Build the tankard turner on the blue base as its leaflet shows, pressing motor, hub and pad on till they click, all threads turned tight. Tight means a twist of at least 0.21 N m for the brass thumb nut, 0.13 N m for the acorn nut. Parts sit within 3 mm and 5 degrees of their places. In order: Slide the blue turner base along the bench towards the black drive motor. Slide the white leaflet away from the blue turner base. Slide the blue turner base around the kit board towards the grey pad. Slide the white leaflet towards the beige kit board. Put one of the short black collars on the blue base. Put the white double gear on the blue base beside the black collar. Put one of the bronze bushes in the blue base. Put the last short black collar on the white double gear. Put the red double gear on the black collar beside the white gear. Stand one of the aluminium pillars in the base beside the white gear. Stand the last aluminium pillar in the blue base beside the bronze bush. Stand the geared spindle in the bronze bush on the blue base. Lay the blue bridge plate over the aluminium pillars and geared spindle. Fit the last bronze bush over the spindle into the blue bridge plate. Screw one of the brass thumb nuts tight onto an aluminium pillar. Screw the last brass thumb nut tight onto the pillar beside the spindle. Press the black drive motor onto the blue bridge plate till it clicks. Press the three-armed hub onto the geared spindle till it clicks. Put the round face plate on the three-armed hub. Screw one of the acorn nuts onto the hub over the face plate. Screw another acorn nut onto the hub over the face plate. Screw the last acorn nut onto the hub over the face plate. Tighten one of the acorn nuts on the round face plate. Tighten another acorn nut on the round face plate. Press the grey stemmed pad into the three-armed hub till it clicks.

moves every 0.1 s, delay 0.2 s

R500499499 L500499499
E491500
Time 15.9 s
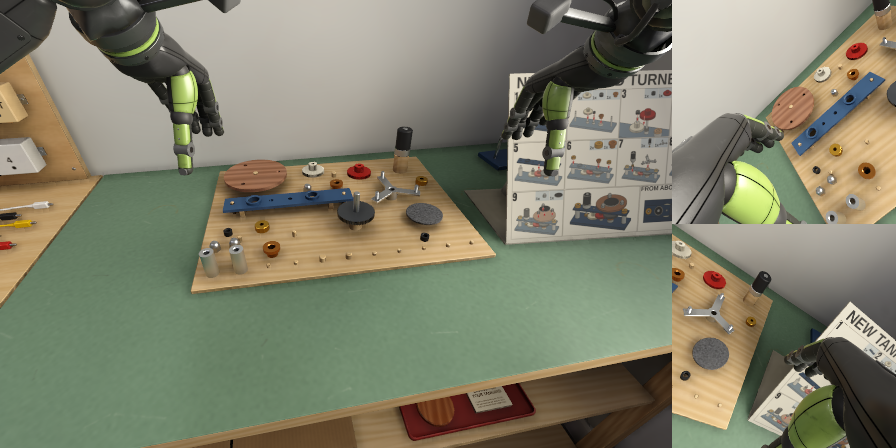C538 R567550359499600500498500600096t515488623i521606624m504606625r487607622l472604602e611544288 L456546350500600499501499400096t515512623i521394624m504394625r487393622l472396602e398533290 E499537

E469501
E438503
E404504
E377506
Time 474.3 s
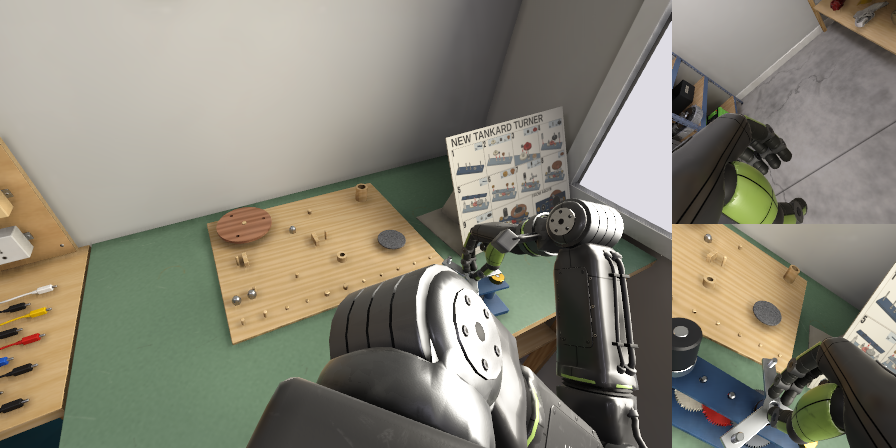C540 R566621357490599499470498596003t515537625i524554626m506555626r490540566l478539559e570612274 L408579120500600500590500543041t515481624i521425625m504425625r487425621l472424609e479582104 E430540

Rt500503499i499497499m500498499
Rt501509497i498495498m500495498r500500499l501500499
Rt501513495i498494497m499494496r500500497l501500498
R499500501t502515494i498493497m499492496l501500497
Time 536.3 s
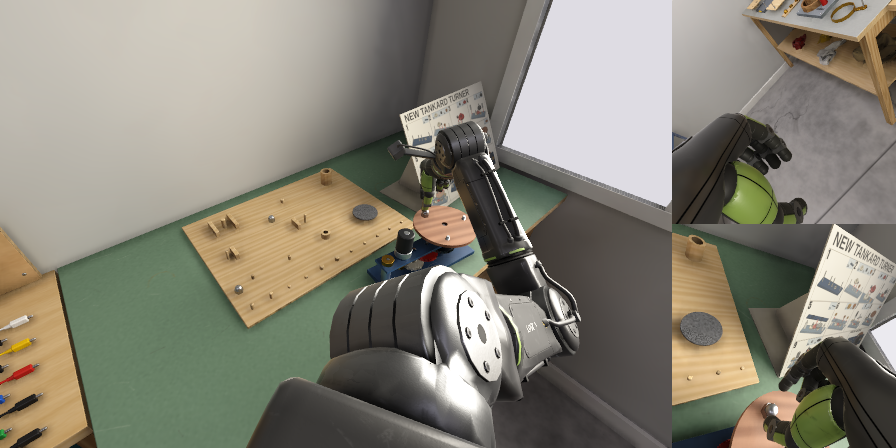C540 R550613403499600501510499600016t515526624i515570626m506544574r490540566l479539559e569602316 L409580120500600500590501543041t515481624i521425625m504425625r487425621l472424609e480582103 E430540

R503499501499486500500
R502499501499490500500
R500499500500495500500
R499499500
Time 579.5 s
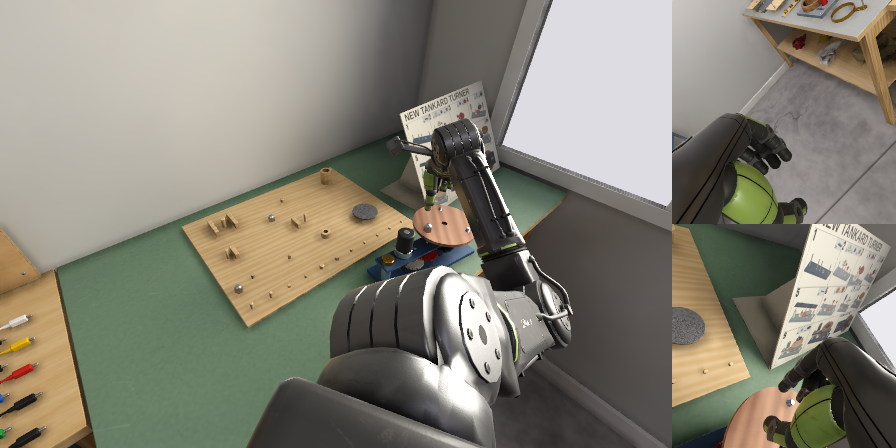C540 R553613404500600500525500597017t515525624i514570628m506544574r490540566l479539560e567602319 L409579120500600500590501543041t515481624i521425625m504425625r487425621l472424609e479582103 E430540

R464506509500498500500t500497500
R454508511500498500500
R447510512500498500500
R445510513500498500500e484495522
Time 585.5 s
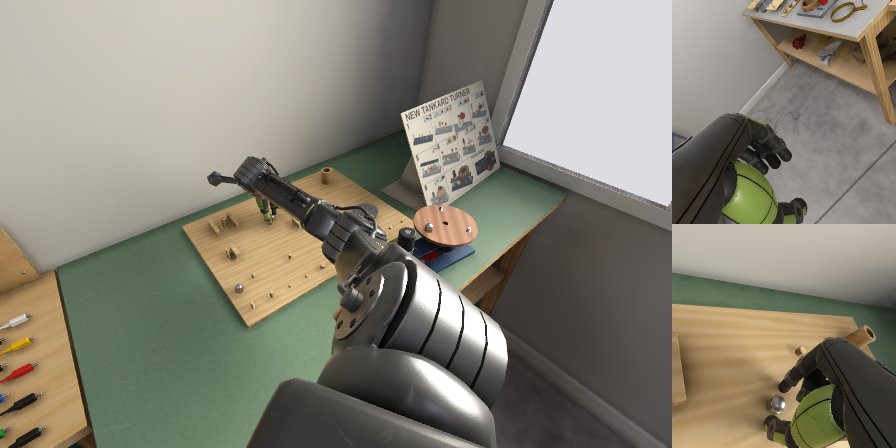C541 R453644428501600500511500599016t515526624i514570627m506544574r490540566l479539560e507596350 L409579120500600500590500543041t515481624i521425625m504425625r487425621l472424609e480582103 E430540

Ri498505500
Ri498503499
hold
Ri498500500
hold
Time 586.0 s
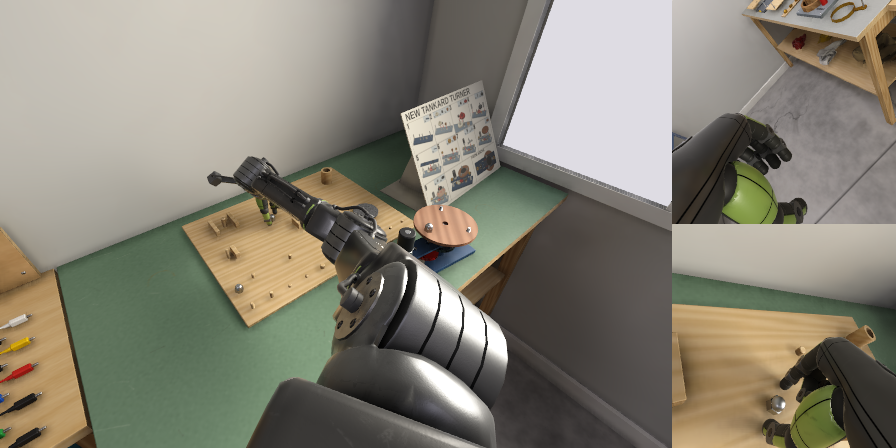C541 R453644428501600500511500599022t515522624i513574628m506544574r490540566l479539560e507596350 L409579120500600500590500543041t515481624i521425625m504425625r487425621l472424609e480582103 E430540

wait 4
Ri499499498
hold
hold
Ri498501501
hold
hold
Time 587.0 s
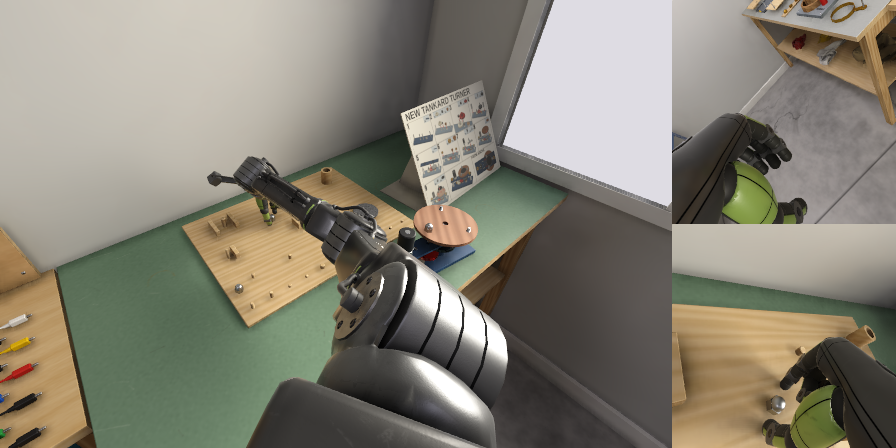C541 R453644428501600500511500599022t515522624i514574626m506544574r490540566l479539560e507596350 L409579120500600500590500543041t515481624i521425625m504425625r487425621l472424609e480582103 E430540

hold
hold
R501493500
R501485500
R500478499500500501500
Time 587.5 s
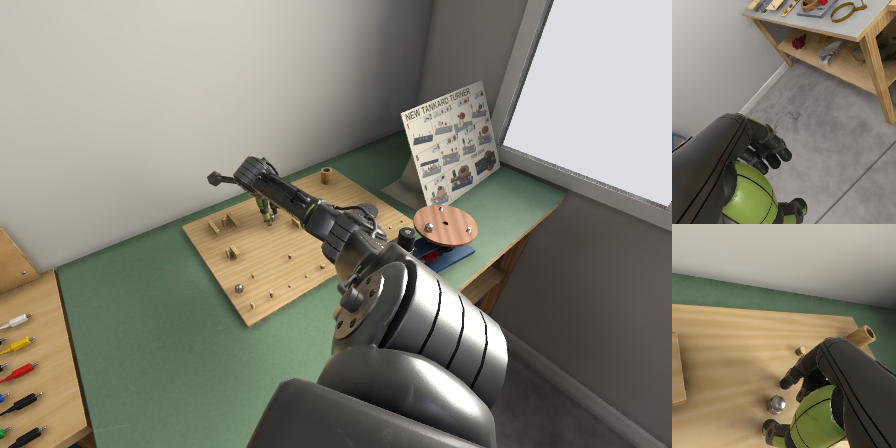C541 R453644427501600500511500599022t515522624i513574628m506544574r490540566l479539560e507596351 L409579120500600500590500543041t515481624i521425625m504425625r487425621l472424609e480582103 E430540

R500474499
R501485500
R501502500
R500508500
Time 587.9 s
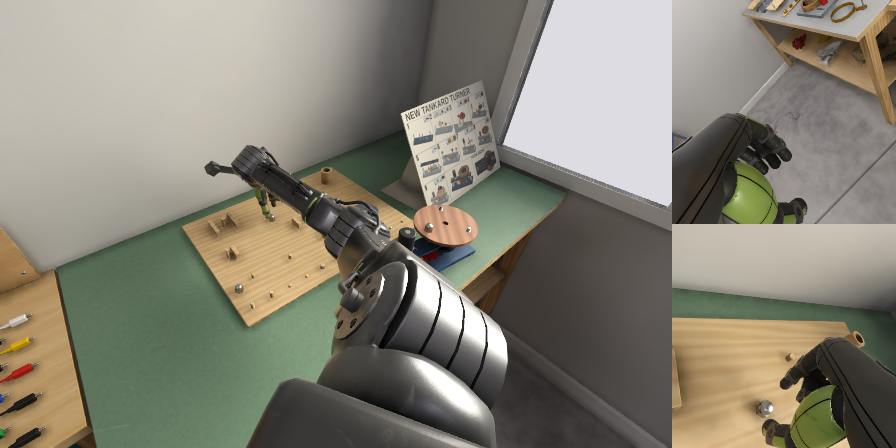C541 R453635428500600500511500599022t515522624i513574628m506544574r490540566l479539560e509594352 L409579120500600500590500543041t515481624i521425625m504425625r487425621l472424609e480582103 E430540

hold
hold
R500499499
hold
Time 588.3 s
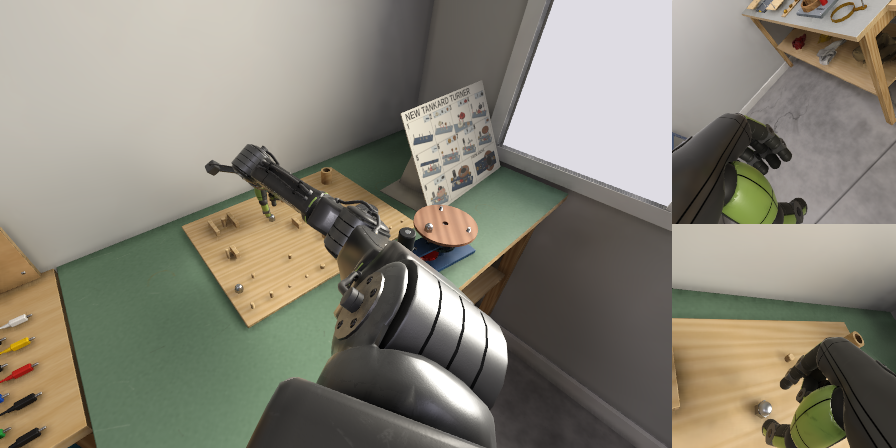C541 R453637428500600500511500599022t515522624i513574628m506544574r490540566l479539560e508594351 L409579120500600500590500543041t515481624i521425625m504425625r487425621l472424609e480582103 E430540

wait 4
Rt500504500i498496500
R501501500
R500503500i498496500
R500504499
R500504499
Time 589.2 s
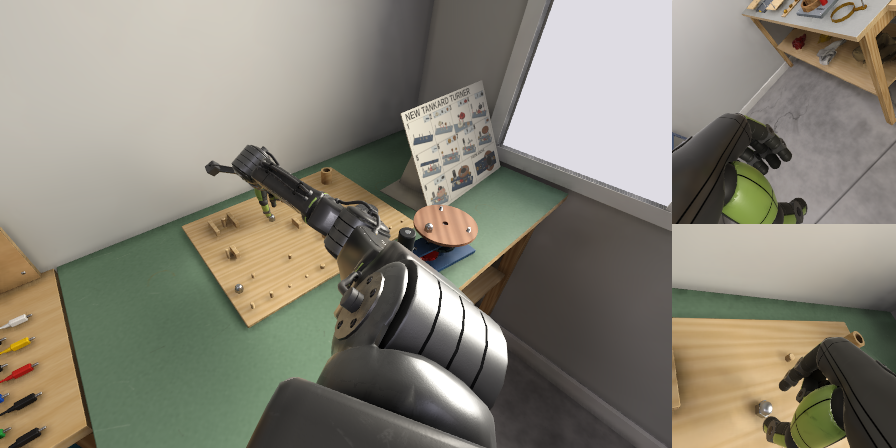C541 R453638428500600500511500599017t515525624i514571628m506544574r490540566l479539560e508595351 L409579120500600500590500543041t515481624i521425625m504425625r487425621l472424609e480582103 E430540

R500505500
R500505500
R500505500
R501505500
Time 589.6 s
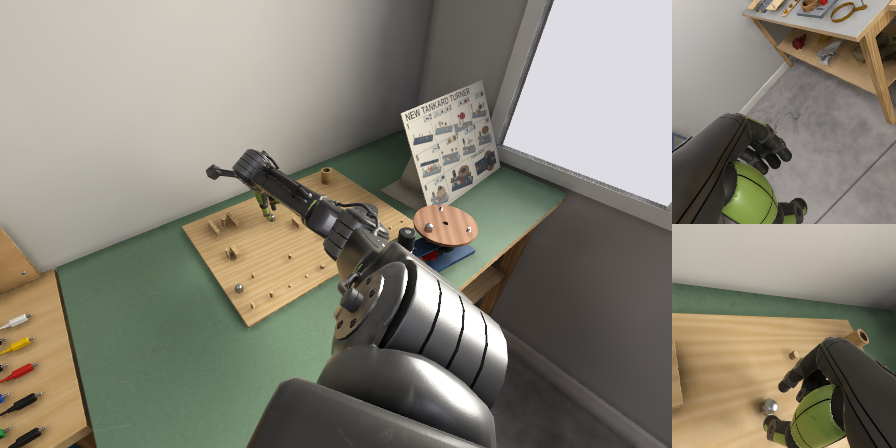C541 R453640427500600500511500599016t515526624i514570628m506544574r490540566l479539560e508595351 L409579120500600500590500543041t515481624i521425625m504425625r487425621l472424609e480582103 E430540

R501505500
R500504500
R500505499
R500505499
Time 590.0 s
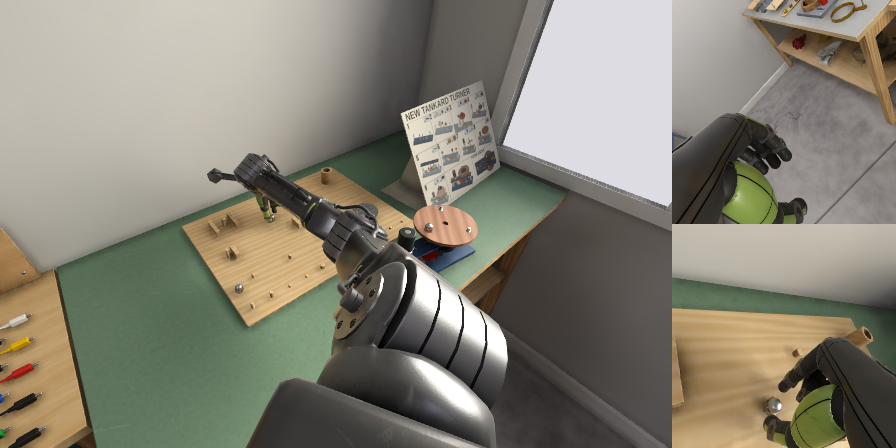C541 R453643428500600500511500599016t515526624i514570628m506544574r490540566l479539560e508596350 L409579120500600500590500543041t515481624i521425625m504425625r487425621l472424609e480582103 E430540

R501505499
R500499499i498500499
Ri498499498
Ri498499498
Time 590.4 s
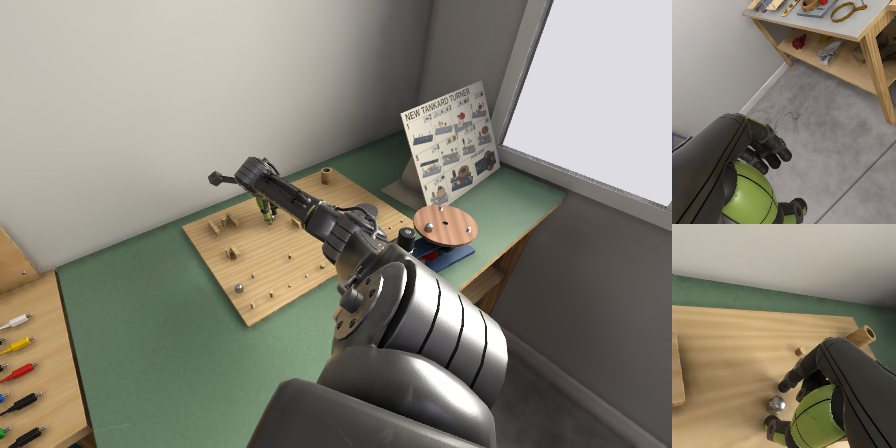C540 R453644428500600500511500599016t515526624i514570628m506544574r490540566l479539560e507597350 L409579120500600500590500543041t515481624i521425625m504425625r487425621l472424609e480582103 E430540

Ri498501500
Ri497501501
hold
R501499500
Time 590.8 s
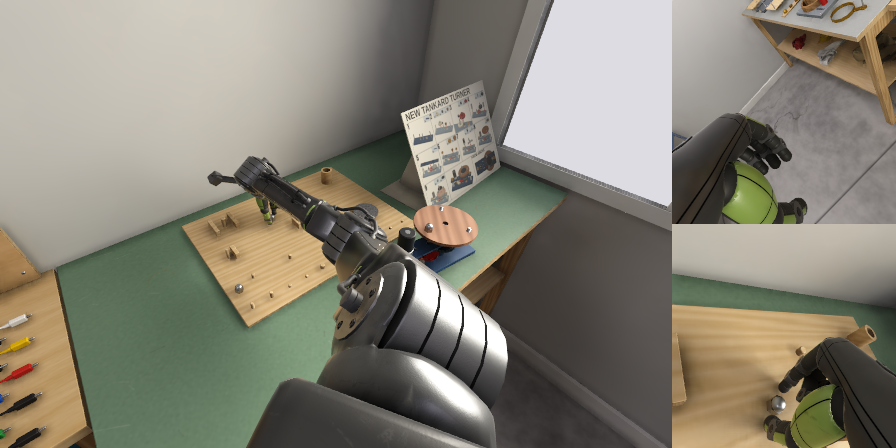C541 R453644427500600500511500599016t515526624i514570628m506544574r490540566l479539560e507597350 L409579120500600500590500543041t515481624i521425625m504425625r487425621l472424609e480582103 E430540

hold
hold
Ri498499498
Ri498499497
Ri498500498
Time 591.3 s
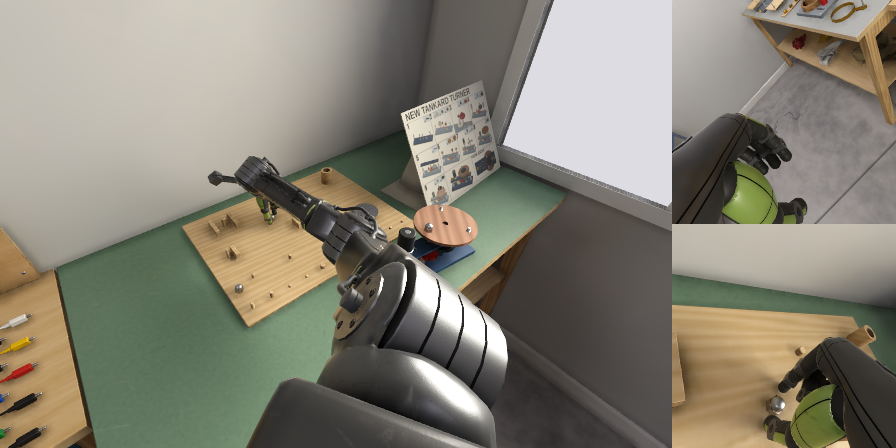C541 R453644428500600500511500599016t515526624i514569628m506544574r490540566l479539560e507597350 L409579120500600500590500543041t515481624i521425625m504425625r487425621l472424609e480582103 E430540

Ri498502500
Rt500501500i497499501
Rt500504499i498493500m500500499r500500499l500500499
Rt500504500i498496501m499500500r500500501l500499500
Ri497500501
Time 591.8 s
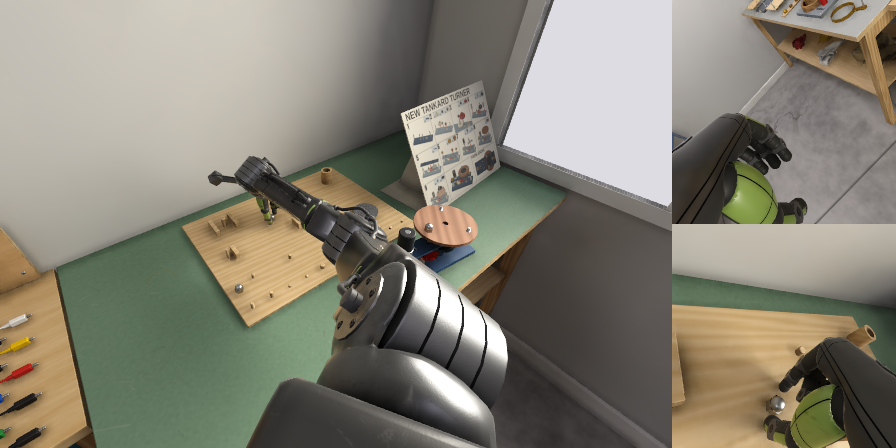C541 R453644428500600500511500599015t515526624i514570627m506544574r490540566l479539560e508597350 L409579120500600500590500543041t515481624i521425625m504425625r487425621l472424609e480582103 E430540

Rm500500501r500500501
Ri497500500
Ri498497499
Ri498499499
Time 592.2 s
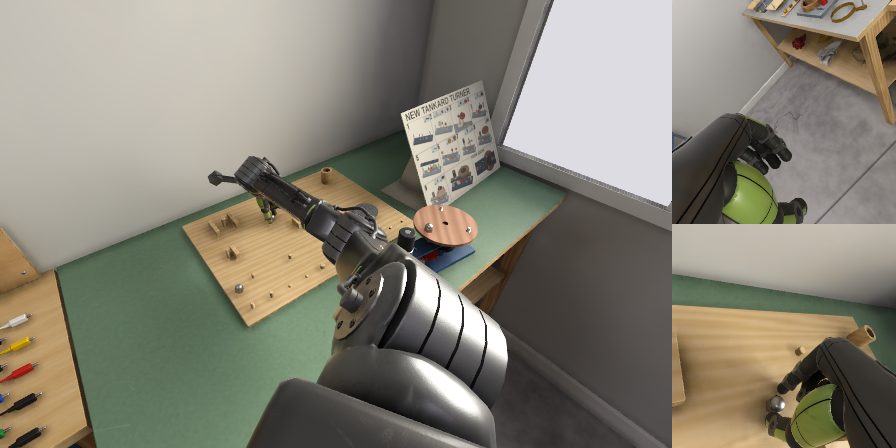C541 R453644428500600500511500599011t515530624i514568628m506544575r490540566l479539560e508597350 L409579120500600500590500543041t515481624i521425625m504425625r487425621l472424609e480582103 E430540

R500500499i498498499
Ri497501500
R500501500i497502500
hold
R500499500i497502499
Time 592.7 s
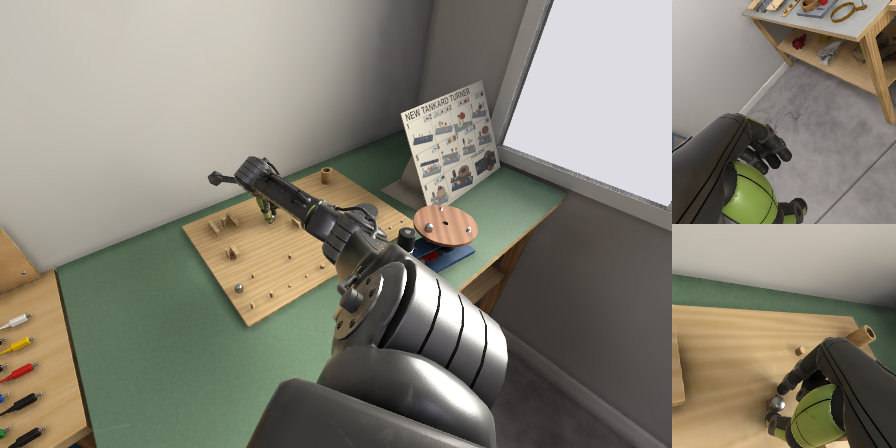C541 R453644428500600500511500599010t515530624i514566628m506544575r490540566l479539560e507597350 L409579120500600500590500543041t515481624i521425625m504425625r487425621l472424609e480582103 E430540

Ri497501498
Ri497502498
Ri497501500
Ri497499501
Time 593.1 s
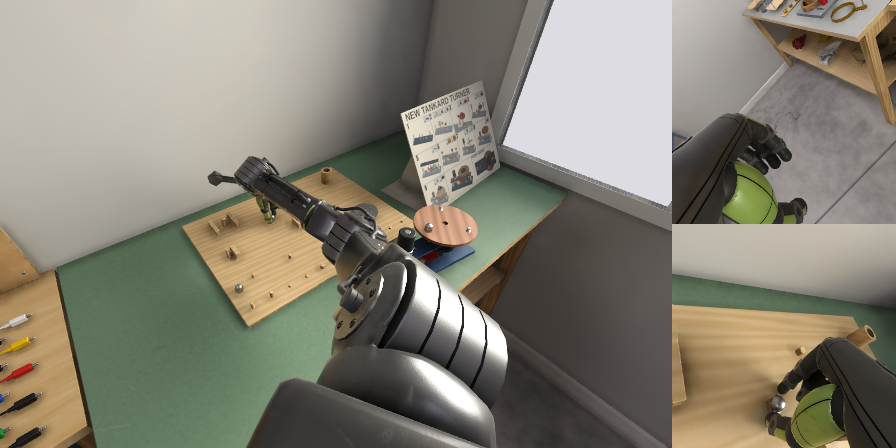C541 R453644428500600500511500599011t515530624i514567627m506544575r490540566l479539560e507597350 L409579120500600500590500543041t515481624i521425625m504425625r487425621l472424609e480582103 E430540

hold
Rt500504500i500486498
Ri500485497
hold
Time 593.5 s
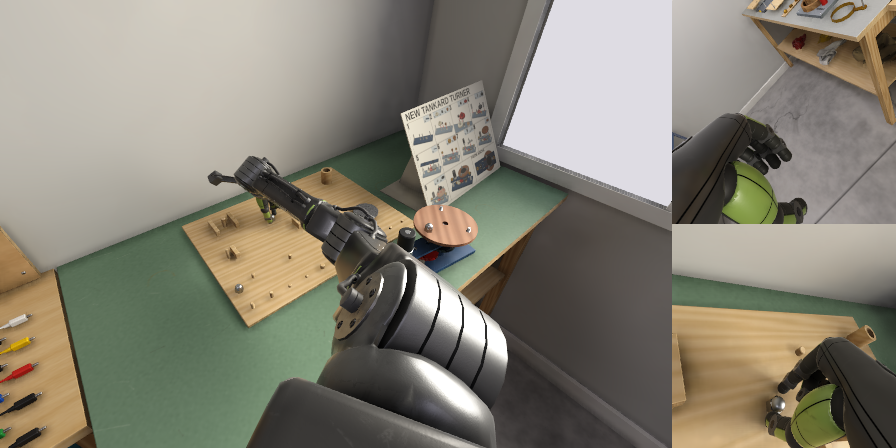C541 R453644428500600500511500599011t515530624i514567628m506544575r490540566l479539560e507597350 L409579120500600500590500543041t515481624i521425625m504425625r487425621l472424609e480582103 E430540

Rt500502499m500500499
Rt501510497i500487497m500500498r500501498l500501499
Rt502516494i502481494m500500497r500500497l501500497
Rt502519494i503479493m500500497r500500497
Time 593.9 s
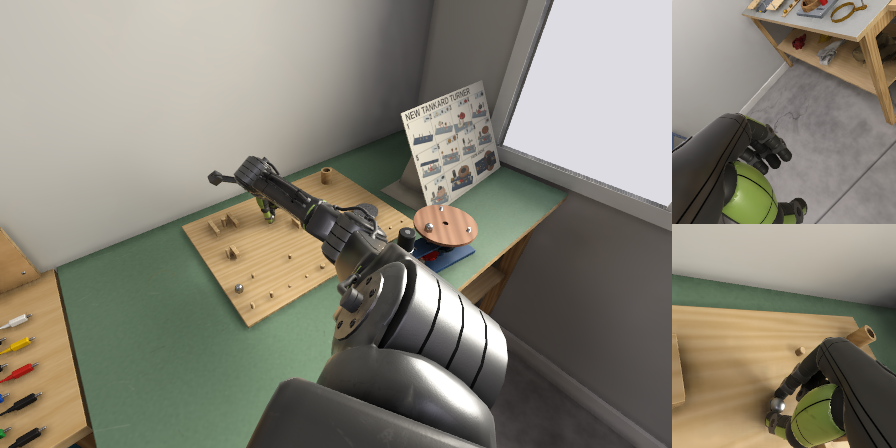C541 R453644428500600500511500599006t515530625i515558627m506544574r490540566l479539560e507597350 L409579120500600500590500543041t515481624i521425625m504425625r487425621l472424609e480582103 E430540

Rt502519494i504478492m500500497r500500497l501500497
Rm500500497r500500497l501500497
Rt502518494m500500497r500500497
Rm500500497r500500497l500500498
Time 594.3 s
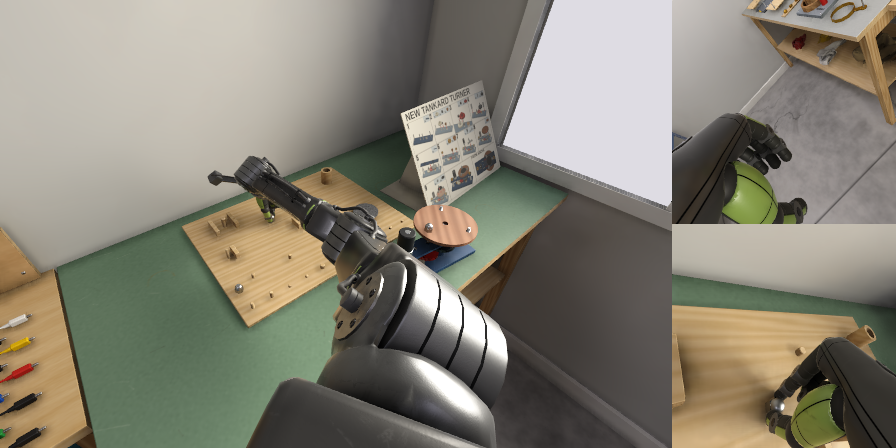C541 R453644428500600500511500599004t515531624i516557627m506544571r490540563l479539556e507596350 L409579120500600500590500543041t515481624i521425625m504425625r487425621l472424609e480582103 E430540

Rm500500497r500500497l500500498
hold
Rt501512497i502486496
Rt500503499i500497499m500500501r500500501l500500501
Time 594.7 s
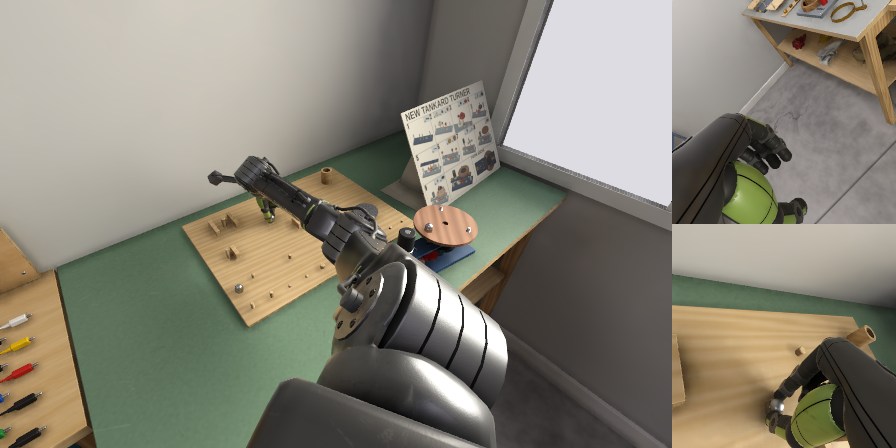C541 R453644428500600500511500599004t515531624i516557627m506544566r491540559l479539553e507596350 L409579120500600500590500543041t515481624i521425625m504425625r487425621l472424609e480582103 E430540

Rt500498500i500501500
Rt500497500i500504500
Rt500495500i499509500m500500501r500500501l500500501
Rt500489499i498521498m500500504r500500502l500500503
Rt500489500i498522497m500500505l500500503
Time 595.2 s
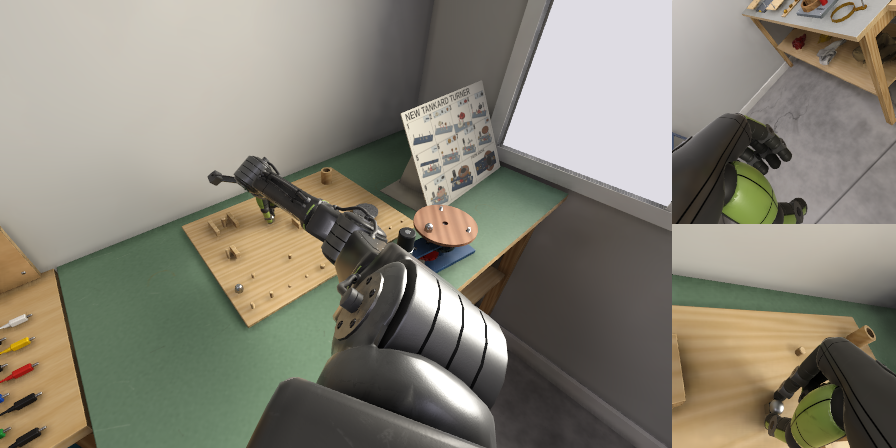C541 R453644428500600500511500599008t515527624i516557627m506544567r491540560l479539554e507597350 L409579120500600500590500543041t515481624i521425625m504425625r487425621l472424609e480582103 E430540

Rt500497500i500510497m500500502r500500502l500500503
Rt500505501i500499499m500500502r500500502l500500503
Rt500507500i501494500m500500502
Ri500495500r500500502
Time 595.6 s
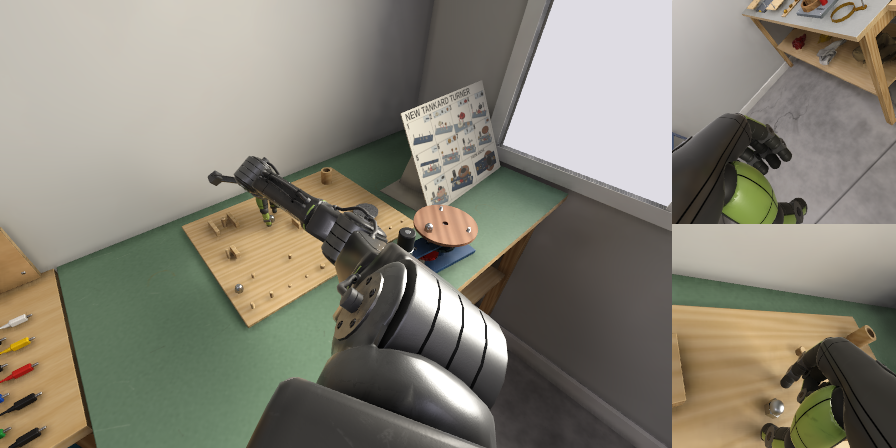C541 R453644428500600500511500599026t515518624i515575625m506544571r491540562l478539557e507597350 L409579120500600500590500543041t515481624i521425625m504425625r487425621l472424609e480582103 E430540

Rm500500502
R501497499r499500502
R501491499
R500485500
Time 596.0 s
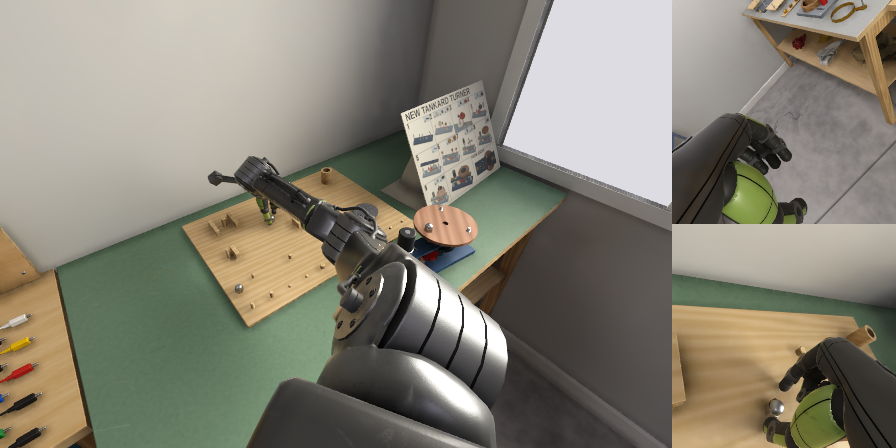C541 R453644427500600500511500599017t515524624i515570625m507543574r491539565l478539559e508597350 L409579120500600500590500543041t515481624i521425625m504425625r487425621l472424609e480582103 E430540

R500483500r500501501
R500486500
R500492500
hold
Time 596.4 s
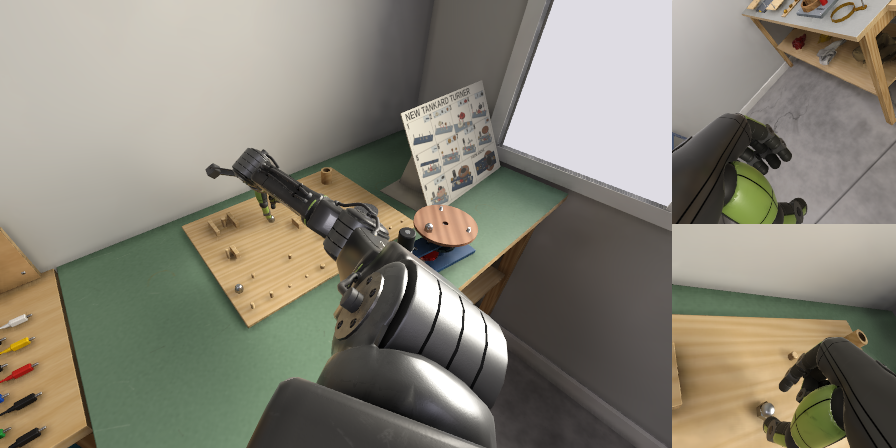C541 R453638428500600500511500599017t515525624i515570625m507543574r490540566l478539559e508595351 L409579120500600500590500543041t515481624i521425625m504425625r487425621l472424609e480582103 E430540

hold
Rt500497500i500502500
Rt500485500i500514500
Rt500474500i500525500
Rt500467499i500532499
hold
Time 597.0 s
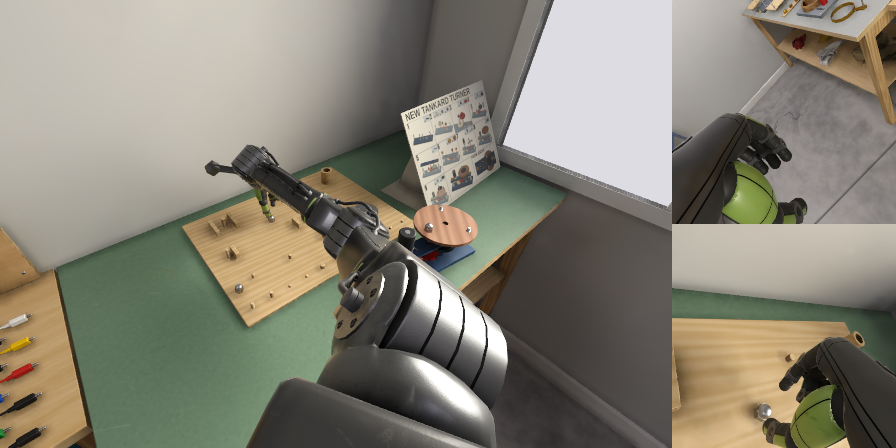C541 R453637428500600500511500599028t515517624i515577625m507544574r490540566l478539559e508595351 L409579120500600500590500543041t515481624i521425625m504425625r487425621l472424609e480582103 E430540

hold
hold
hold
Ri500502499
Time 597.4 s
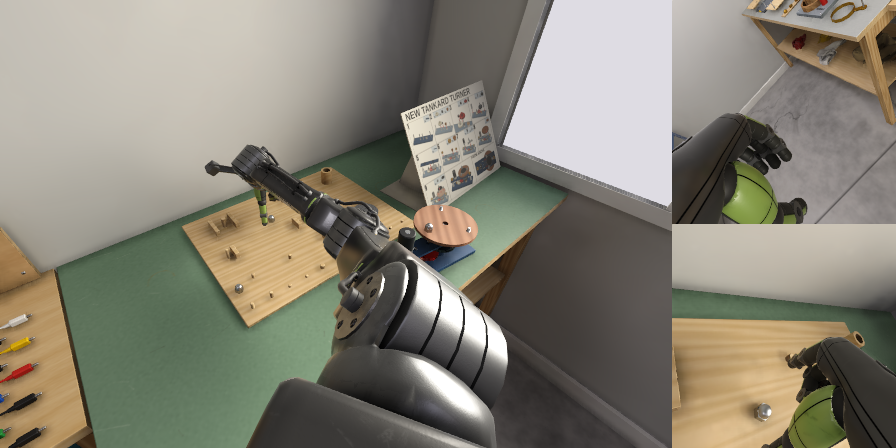C541 R453637428500600500511500599070t515488623i515603625m506544574r490540566l478539559e508595351 L409579120500600500590500543041t515481624i521425625m504425625r487425621l472424609e480582103 E430540

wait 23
Rt500502500i500499500
Rt500516501i500489500
Rt500516501
Rt500514500
Rt500513500i500491499
Rt500514500i500487500
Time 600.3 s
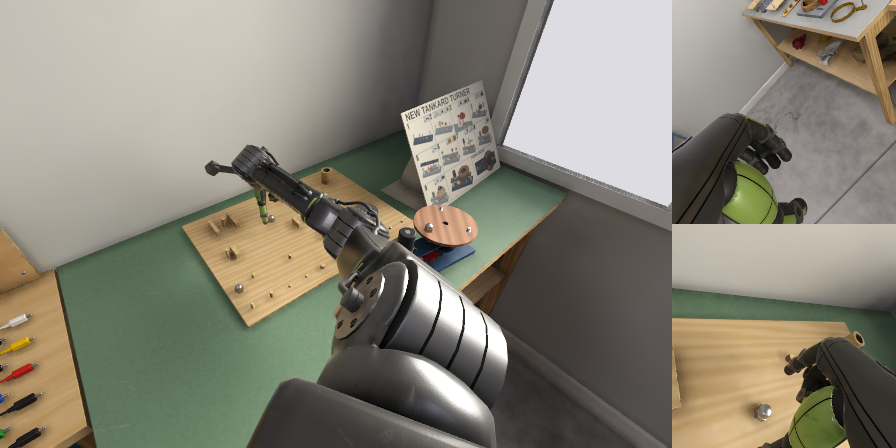C541 R453637428500600500511500599050t515503624i515590626m506544574r490540566l478539559e508595351 L409579120500600500590500543041t515481624i521425625m504425625r487425621l472424609e480582103 E430540

Rt500514500i500487500
Rt500511500i500488500
Rt500509500i500489500
Rt500498500i500499500
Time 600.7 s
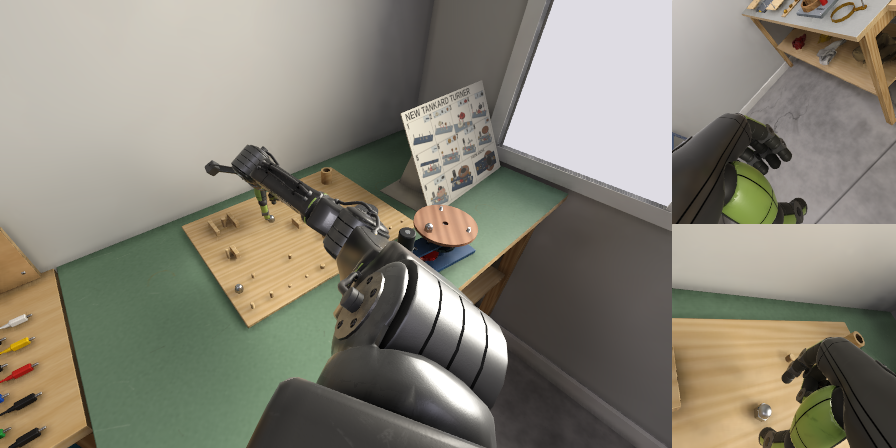C541 R453637428500600500511500599028t515518624i515578625m506544574r490540566l478539559e508595351 L409579120500600500590500543041t515481624i521425625m504425625r487425621l472424609e480582103 E430540

Rt501503499i501494499m500500499r500500499l501500499
Rt500503500i500497500m499500500r500499500l501500500
Rt500503500r500500501
Rt499503501m500500501r500500501l500500501
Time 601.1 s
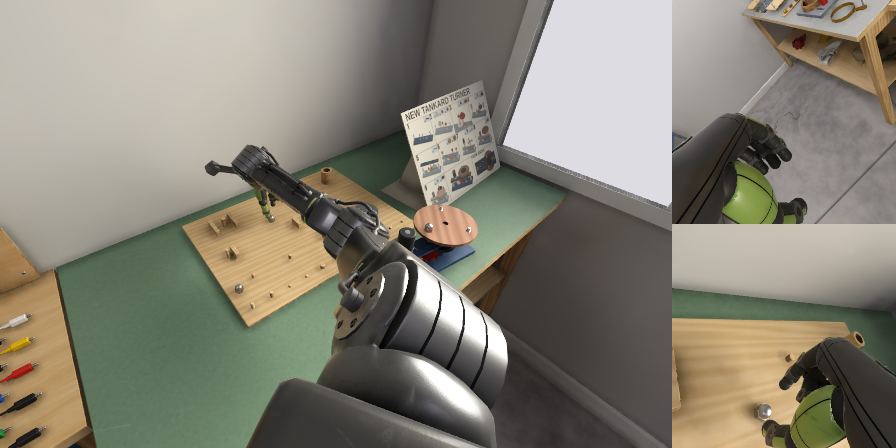C541 R453637428500600500511500599020t515522624i516570625m506544574r490540566l479539559e508595351 L409579120500600500590500543041t515481624i521425625m504425625r487425621l472424609e480582103 E430540

Rt500504499i500495499m501500500r500501499
Rt501511497i501488497m500500497r500500497l500500498
Rt500501500i499500500m500500501r500500499l501500500
Rt500497501i500504501m500500501r500500501l500500501
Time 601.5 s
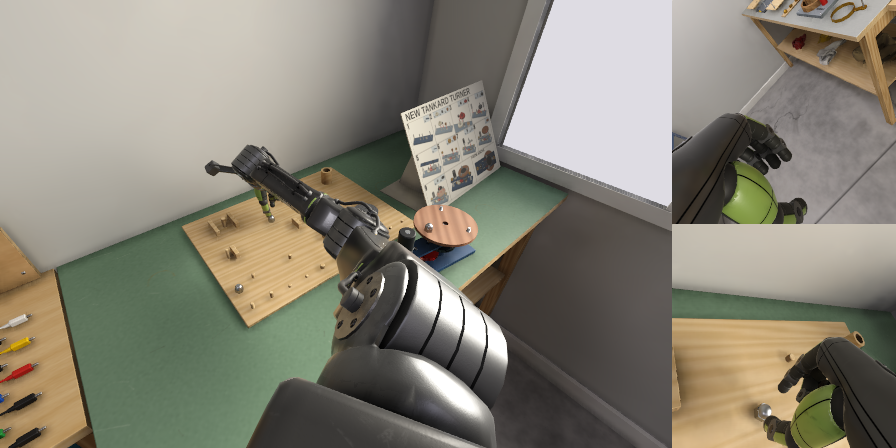C541 R453637428500600500511500599010t515529623i516564624m507543573r490540565l479539559e508595351 L409579120500600500590500543041t515481624i521425625m504425625r487425621l472424609e480582103 E430540

Ri499507502l500500501
hold
hold
hold
hold
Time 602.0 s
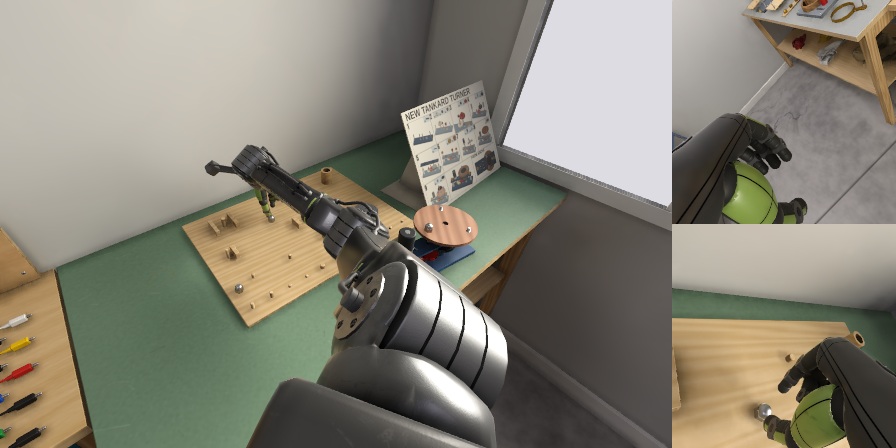C541 R453637428500600500511500599015t515526624i515568626m507543574r490540566l479539560e508595351 L409579120500600500590500543041t515481624i521425625m504425625r487425621l472424609e480582103 E430540

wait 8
R500500499500499500500
R500503499500498500500
R501504499500498500500
R500505498500497500500
R500505498500497500500
R500505498500498500500
